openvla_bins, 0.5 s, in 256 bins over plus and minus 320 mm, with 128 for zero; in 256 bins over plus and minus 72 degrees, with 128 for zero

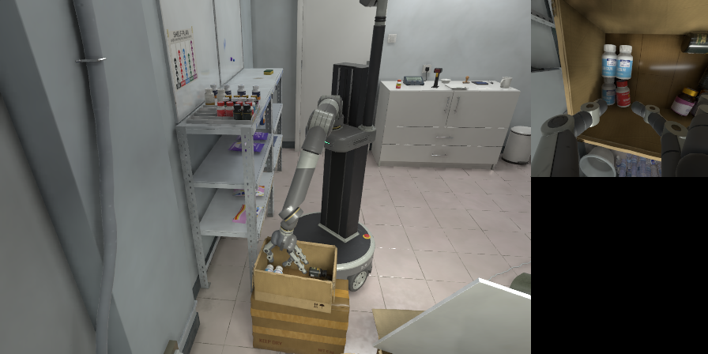R 60 386 1486, -17 85 50, 96 26 -12, 41, tips 0 -33 176, 30 125 157, 0 31 178, -30 124 157. Base. Camera 1577, -3 -89 -46

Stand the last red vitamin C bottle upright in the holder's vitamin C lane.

125 156 143 128 128 128 69 128 128 128 128 128 128 128 128 128 128 128 128 128 128 128
